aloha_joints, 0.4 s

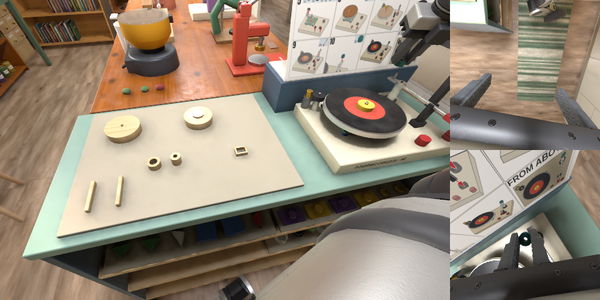R joints 103 100 -83 77 -103 89 15, 310 -700 158, 26 -23 -94, -66 -75 0, 19. L joints 127 85 -96 124 111 -114 104, 291 352 210, 0 0 -100, -87 50 0, 110. Torso joints 316. Base. Head -32 48. Camera 107 -42 387, 57 -35 -74, -53 -85 0
[2.221, 1.482, -1.670, 2.163, 1.941, -1.984, 1.808, 1.00, 1.796, 1.753, -1.448, 1.339, -1.791, 1.554, 0.267, 0.18, 0.316, 0.000, 0.000, 0.000, -0.558, 0.836]

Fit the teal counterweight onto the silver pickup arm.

[2.222, 1.482, -1.670, 2.162, 1.940, -1.985, 1.808, 1.00, 1.786, 1.750, -1.451, 1.314, -1.797, 1.534, 0.254, 0.00, 0.316, 0.000, 0.000, 0.000, -0.555, 0.836]
